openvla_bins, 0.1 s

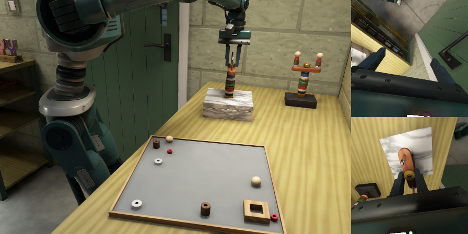R 212 -202 1076, -1 92 40, -98 -8 16, 25. L -57 -437 1331, -1 92 40, -12 -40 91, 110. Base. Camera 436, 1 -92 -40

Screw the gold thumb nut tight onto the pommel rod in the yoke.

128 128 128 128 128 128 0 128 128 128 128 128 128 255 128 128 128
